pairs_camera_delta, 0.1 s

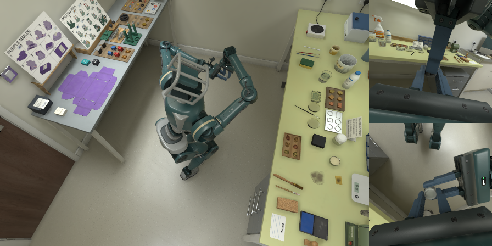R 291 -331 1491, 9 46 88, -75 -55 36, 27. L 292 -319 1514, 82 51 -28, -58 74 -34, 24. Base. Camera 2184, -8 -47 -88

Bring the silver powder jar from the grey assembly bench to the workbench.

R: position x=+0 y=+0 z=+0 rotation rx=+0.0 ry=+0.0 rz=-0.2 grip=-10 | L: position x=-1 y=+0 z=+0 grip=-24 | base forward=+33 left=-20 turn_left=-6.9
